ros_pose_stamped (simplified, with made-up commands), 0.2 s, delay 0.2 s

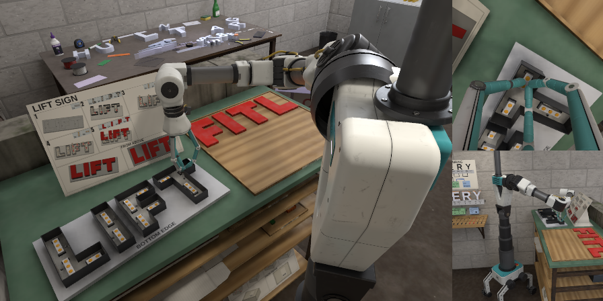R 457 -344 900, -4 2 -100, -84 54 4, 4, tips 0 -11 199, 5 5 197, -5 5 197. Base. Camera 98 352 1549, 23 -76 -60, -96 -27 -3
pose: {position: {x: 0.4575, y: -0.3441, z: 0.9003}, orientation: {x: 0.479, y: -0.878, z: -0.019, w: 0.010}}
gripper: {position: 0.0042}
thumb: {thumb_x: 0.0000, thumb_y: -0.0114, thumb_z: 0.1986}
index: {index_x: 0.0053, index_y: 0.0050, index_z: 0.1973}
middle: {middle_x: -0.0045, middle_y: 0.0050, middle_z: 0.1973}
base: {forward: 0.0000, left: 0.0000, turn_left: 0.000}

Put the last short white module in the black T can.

pose: {position: {x: 0.4605, y: -0.3437, z: 0.8994}, orientation: {x: 0.486, y: -0.874, z: -0.019, w: 0.011}}
gripper: {position: 0.0000}
thumb: {thumb_x: 0.0000, thumb_y: -0.0045, thumb_z: 0.1966}
index: {index_x: 0.0014, index_y: 0.0010, index_z: 0.1959}
middle: {middle_x: -0.0003, middle_y: 0.0000, middle_z: 0.1952}
